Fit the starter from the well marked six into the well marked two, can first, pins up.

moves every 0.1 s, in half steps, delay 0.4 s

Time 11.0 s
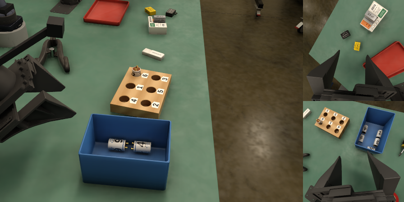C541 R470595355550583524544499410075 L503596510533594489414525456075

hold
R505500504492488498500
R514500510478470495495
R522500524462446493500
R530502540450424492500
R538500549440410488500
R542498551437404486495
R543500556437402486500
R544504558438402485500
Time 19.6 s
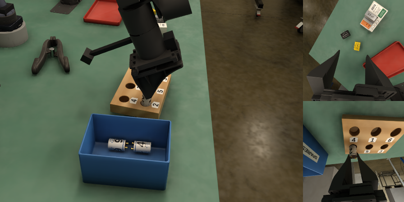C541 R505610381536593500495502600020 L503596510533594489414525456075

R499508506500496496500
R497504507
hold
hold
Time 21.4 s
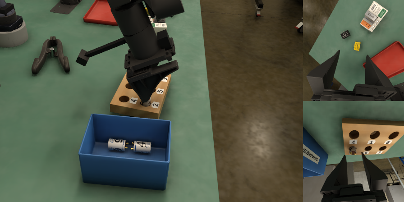C541 R504608381539592500494502600045 L503596510533594489414525456075

R468432506
R480454506501500497500
hold
hold
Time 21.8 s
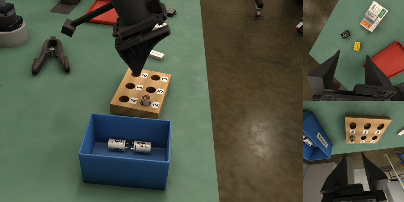C541 R498591381542591501494502600045 L503596510533594489414525456075

R496476505500500496500
hold
hold
hold
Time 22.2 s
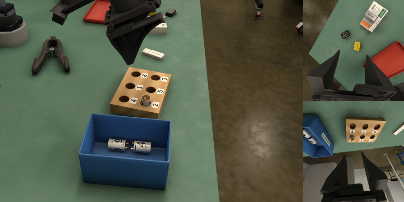C541 R495587381541591501494502600045 L503596510533594489414525456075

hold
hold
hold
hold
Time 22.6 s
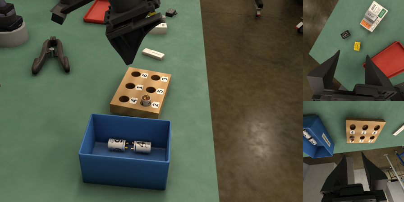C541 R495587381540591501494502600045 L503596510533594489414525456075

hold
hold
hold
hold
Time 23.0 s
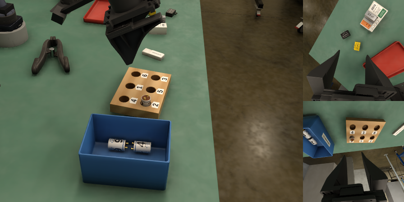C541 R495587382540591501494502600045 L503596510533594489414525456075

done
